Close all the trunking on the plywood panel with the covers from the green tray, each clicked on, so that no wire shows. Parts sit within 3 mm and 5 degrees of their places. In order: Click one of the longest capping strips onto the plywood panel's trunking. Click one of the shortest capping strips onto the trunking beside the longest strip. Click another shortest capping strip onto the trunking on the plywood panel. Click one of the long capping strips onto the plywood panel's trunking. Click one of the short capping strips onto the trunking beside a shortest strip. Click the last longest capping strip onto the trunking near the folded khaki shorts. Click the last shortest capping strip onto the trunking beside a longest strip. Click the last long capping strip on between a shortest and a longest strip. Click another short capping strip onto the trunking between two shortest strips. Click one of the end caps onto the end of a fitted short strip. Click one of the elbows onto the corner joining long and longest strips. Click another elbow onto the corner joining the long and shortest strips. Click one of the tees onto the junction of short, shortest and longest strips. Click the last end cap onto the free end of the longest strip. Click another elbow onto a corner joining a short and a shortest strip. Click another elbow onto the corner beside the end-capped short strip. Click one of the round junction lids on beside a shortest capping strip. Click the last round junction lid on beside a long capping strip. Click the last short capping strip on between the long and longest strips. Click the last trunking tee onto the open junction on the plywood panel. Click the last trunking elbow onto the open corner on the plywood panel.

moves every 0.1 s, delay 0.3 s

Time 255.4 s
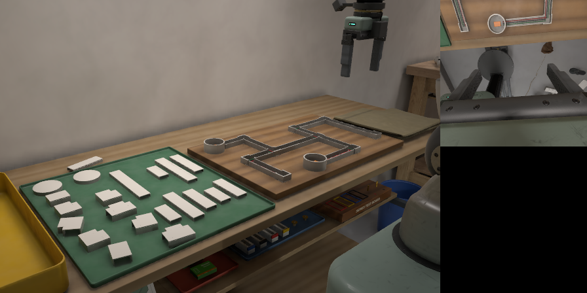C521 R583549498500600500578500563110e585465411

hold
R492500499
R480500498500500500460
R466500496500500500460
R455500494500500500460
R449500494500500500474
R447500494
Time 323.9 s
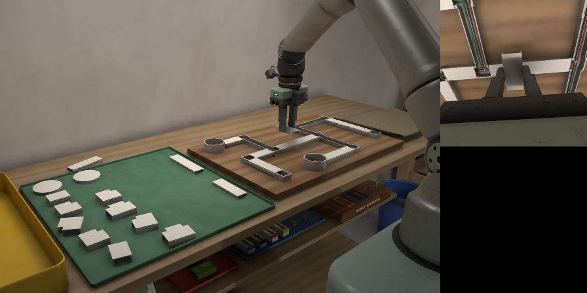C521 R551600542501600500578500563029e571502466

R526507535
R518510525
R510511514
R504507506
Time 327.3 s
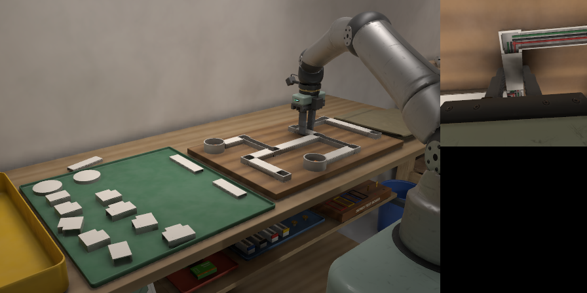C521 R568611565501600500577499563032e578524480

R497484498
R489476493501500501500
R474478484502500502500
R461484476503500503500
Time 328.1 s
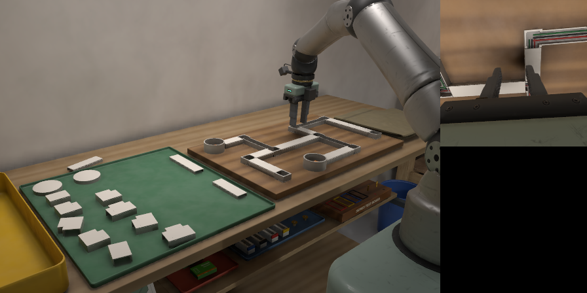C521 R555601557497600504577500563040e573508471

R455500471504500503500
R456500472504500503500
R455500471504500504500
R455500472504500504500
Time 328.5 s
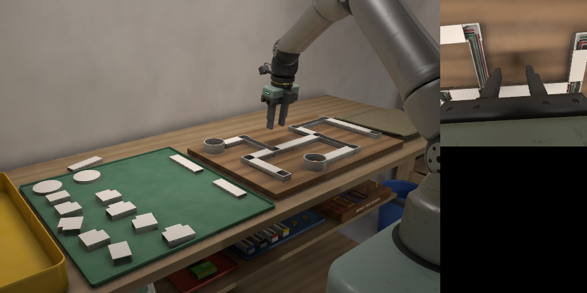C521 R535600544492599510577500563040e565499462

R455500471503500503500
R455500471504500503500
R456501471504500503500
R456501472504500504500
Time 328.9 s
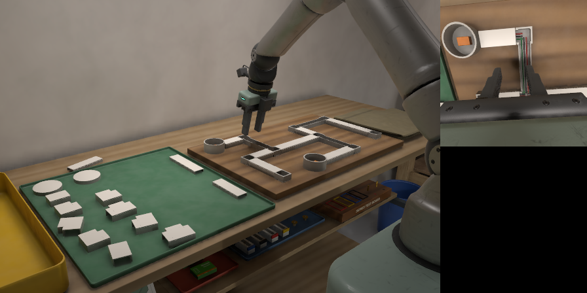C521 R516600532487598517577500563040e557494453

R455503472504500504500
R456506472504500503500
R459510474504500503500
R467514479503500503500
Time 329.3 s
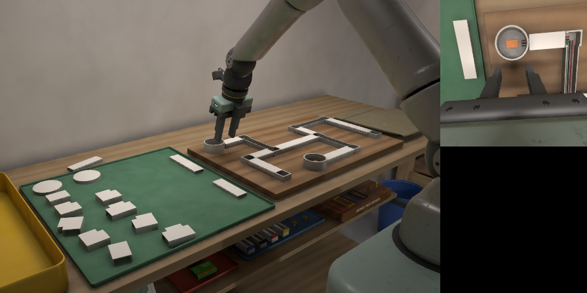C521 R496601519482596522578500563040e548492445

R479516487
R490514494501500501500
R497508498
R500502499500500500500
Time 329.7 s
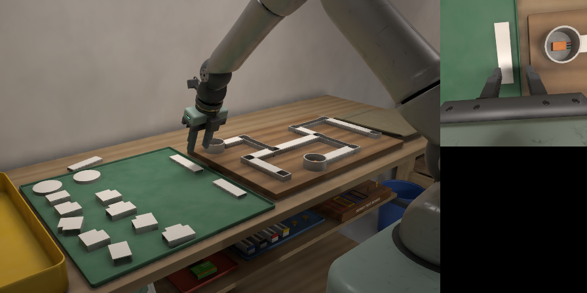C521 R480606508478594527578500563040e539494440

hold
hold
R500508500
R500516500
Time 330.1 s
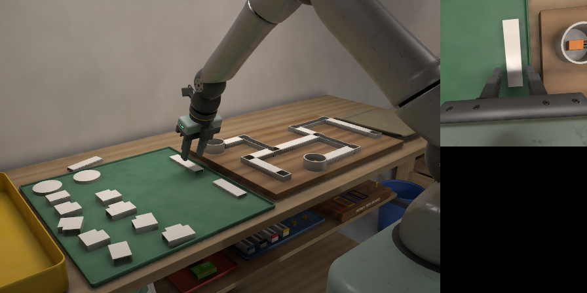C521 R479609507478593528578500563040e538495440

R500516500
R500510500
R499505499
R498502498
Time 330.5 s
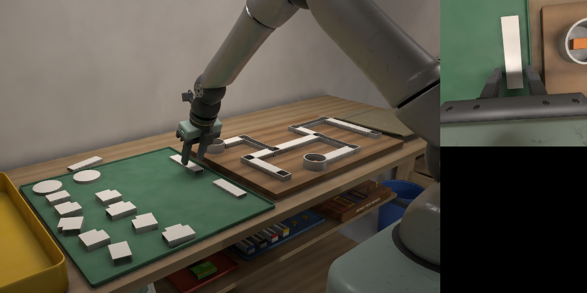C521 R479614507478594528578500563040e537498442

R498501498
R498501499
R499503500500501500500
R500504500
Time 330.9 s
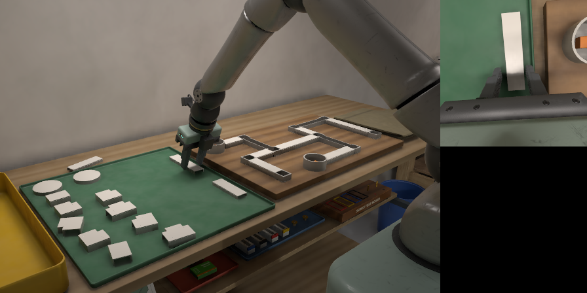C521 R478615507478593528578500563040e536499442

R500503500
hold
R500500500500500500480
hold
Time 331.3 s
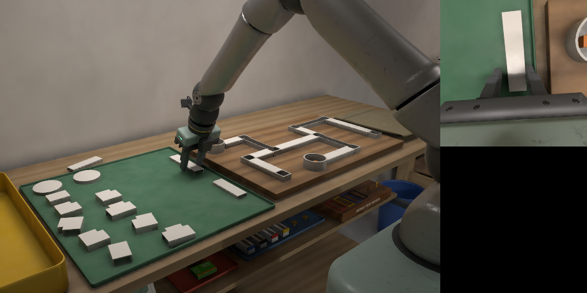C521 R478616507478593528578500562040e535499442

hold
hold
hold
hold
